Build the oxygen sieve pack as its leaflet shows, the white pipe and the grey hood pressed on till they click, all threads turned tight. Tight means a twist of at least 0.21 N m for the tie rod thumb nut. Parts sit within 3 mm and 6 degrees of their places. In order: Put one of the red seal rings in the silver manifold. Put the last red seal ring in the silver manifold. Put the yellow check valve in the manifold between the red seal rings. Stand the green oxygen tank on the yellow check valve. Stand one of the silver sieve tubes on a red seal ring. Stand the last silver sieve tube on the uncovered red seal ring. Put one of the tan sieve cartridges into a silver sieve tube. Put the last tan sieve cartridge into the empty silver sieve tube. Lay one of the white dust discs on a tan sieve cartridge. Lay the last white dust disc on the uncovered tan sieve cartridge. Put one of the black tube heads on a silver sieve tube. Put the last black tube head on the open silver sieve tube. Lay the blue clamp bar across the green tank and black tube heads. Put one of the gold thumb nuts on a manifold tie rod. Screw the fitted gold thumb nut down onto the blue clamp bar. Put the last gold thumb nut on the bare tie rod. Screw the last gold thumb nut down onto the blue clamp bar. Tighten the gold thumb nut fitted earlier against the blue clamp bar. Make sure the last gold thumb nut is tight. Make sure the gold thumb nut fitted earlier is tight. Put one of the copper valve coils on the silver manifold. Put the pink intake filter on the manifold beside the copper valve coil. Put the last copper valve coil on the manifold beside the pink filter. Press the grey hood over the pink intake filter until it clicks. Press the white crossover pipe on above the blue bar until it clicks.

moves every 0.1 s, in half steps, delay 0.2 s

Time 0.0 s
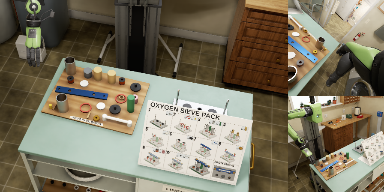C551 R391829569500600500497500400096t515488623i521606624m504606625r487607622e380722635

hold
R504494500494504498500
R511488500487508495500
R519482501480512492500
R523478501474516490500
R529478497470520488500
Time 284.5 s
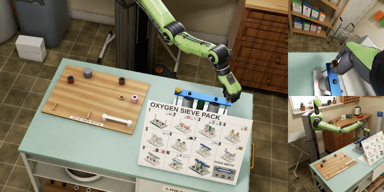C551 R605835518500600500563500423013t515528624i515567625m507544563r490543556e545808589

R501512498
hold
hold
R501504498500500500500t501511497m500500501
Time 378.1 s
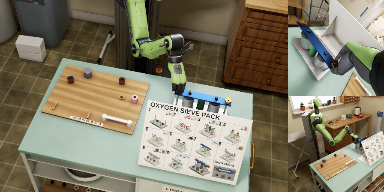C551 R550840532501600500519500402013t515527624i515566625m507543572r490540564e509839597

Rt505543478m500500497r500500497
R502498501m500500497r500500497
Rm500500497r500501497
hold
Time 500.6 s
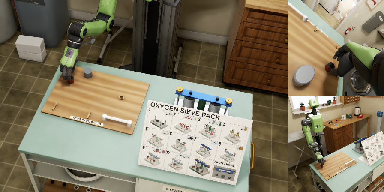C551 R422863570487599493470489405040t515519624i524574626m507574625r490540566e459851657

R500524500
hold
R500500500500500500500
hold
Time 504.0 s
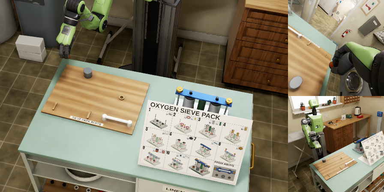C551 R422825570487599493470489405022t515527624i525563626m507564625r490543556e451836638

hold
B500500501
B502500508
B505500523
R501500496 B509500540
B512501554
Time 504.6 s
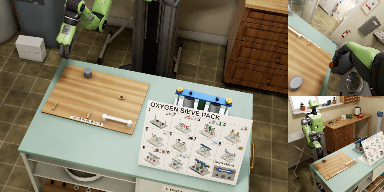C551 R424825568487599493472489405022t515527624i525563626m507564625r490543556e452836636

R502500494 B514501564
B515501570
B516501572
R502498501 B516501571
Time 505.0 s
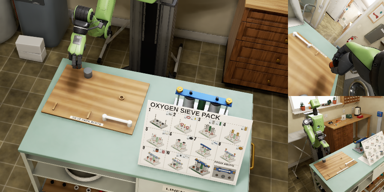C551 R443826548489599491488490401022t515527624i525563626m507564625r490543556e461836619

B514501565
B512501555
B509500541
R499498504 B506500526
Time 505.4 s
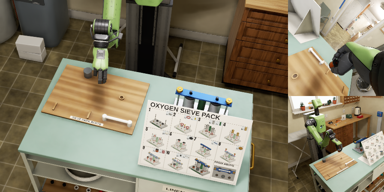C551 R471826530491599489508490401022t515527624i525563626m507564625r490543556e474836603

B503500512
R497498503 B501500511
Rt503515496i498491497r500501500 B500500522
R502500501 B499500539
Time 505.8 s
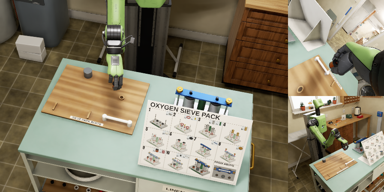C551 R481826525491599488514490402022t515527624i525563626m507564625r490543556e478836599

R506500500 B500500553
B500500564
B500500571
R501500498 B500500574
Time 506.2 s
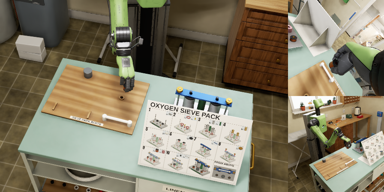C551 R500825522493599487526489404022t516527624i524563626m506564625r490544556e489836594

B500500572
B500500568
B500500560
R499498502500500500500 B500500548
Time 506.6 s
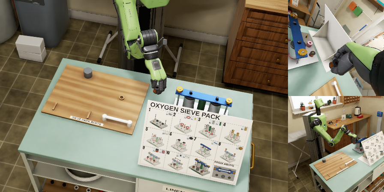C551 R533826521496599486546490412022t516527624i524563626m506564625r490544556e507836590

B500500533
R497498501 B500500517
hold
R497500501
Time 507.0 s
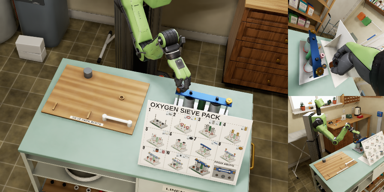C551 R553825525497599486557490419022t516527624i524563626m506564625r490544556e516836589

hold
R500500500
hold
Rt501515496
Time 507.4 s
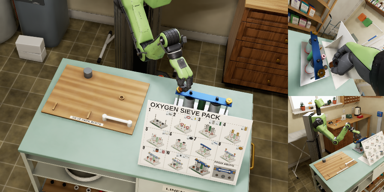C551 R553826525497599486557490419022t516527624i524563626m506564625r490544556e516836589

hold
hold
R522510487500496500500
R546522471500490500500
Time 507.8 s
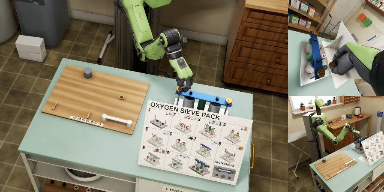C551 R553826525497599486557490418022t516527624i524563626m506564625r490544556e516836589

R566540460500488500500
R574556454500486500500
R579566454498488499500
R576568455498488499500
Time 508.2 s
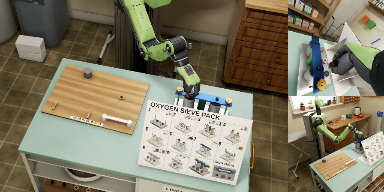C551 R565833517498599486563491423022t516527624i524563626m506564625r490544556e521834589

R574566456498490499500
R570560459498492499500
R567552462499494497500
R559542466498494499500
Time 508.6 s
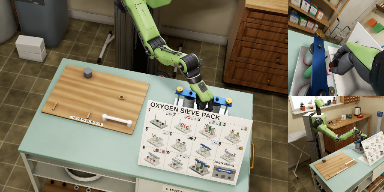C551 R580847508499599486569491428022t516527624i524563626m506564625r490544556e527829588

R548528472498496499500
R536514480
R521504491
R508500497
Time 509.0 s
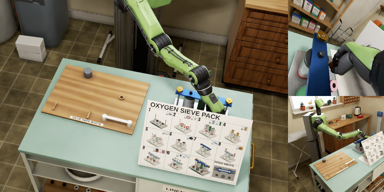C551 R591854502500599486571490430022t516527624i524563626m506564625r490544556e531820583

hold
hold
R500504500501502498500
R501508498503504499500
R501510496505506498500t500515496
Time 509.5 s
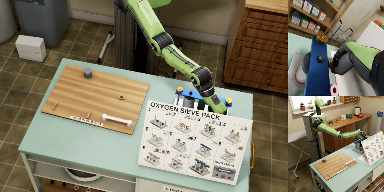C551 R592854501500599486571490430022t516527624i524563626m506564625r490544556e532819583

R501510496505506498500
R501518498
R500524500
R500526500
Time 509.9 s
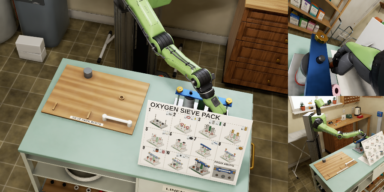C551 R592857501501599489568491427022t515527624i524563626m506564625r490544556e532818582

R500526500
R500524500
R500520500
R500510500
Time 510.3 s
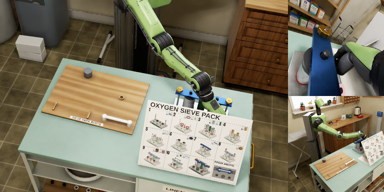C551 R592862501501599489568491427022t515527624i524563626m506564625r490544556e532818582

R500502500
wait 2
R500500500t501508498i499496499m500497499
Rt499500500i500499500m500499500
Rt500499500i500501500m500502500
Rt500498500i500503500m500503500
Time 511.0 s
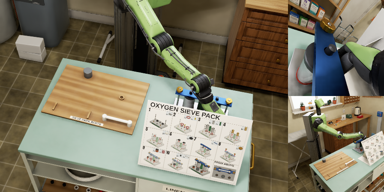C551 R592864501501599489568491427023t515526624i524564626m507565625r490544556e532818582

Rt500497500i500504500m500504500
Rt500495500i500508500m500505500r500499502
Rt501497500m500504500r500499505
Rt501499500i499504499m500503500r500499505
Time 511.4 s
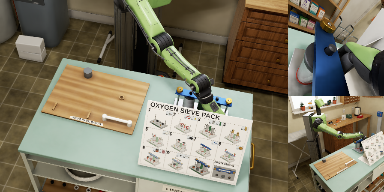C551 R592864501501599489568491427030t514523624i525567626m507568625r490544556e532818582

Rr500499505
Ri499500500r500499504
R500486500r500498504
R500460500
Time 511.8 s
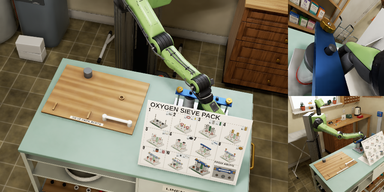C551 R592864501501599489568491427037t515521624i524573625m507572625r490542562e532818582

R498434506r500499502
R490416515
R480414529502498501500
R472420538
